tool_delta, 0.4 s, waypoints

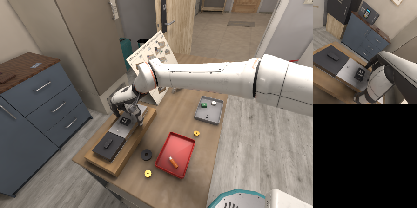R -163 504 422, -2 100 0, -90 -1 43, 70, tips 22 4 177, 21 129 178, 9 62 105, -14 57 94, -30 55 85. Base. Camera 581, -5 70 71, 100 7 0

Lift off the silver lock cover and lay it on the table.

R500500502500500500499t501501499i500499499m500500500r500500500l500501499 B500500500
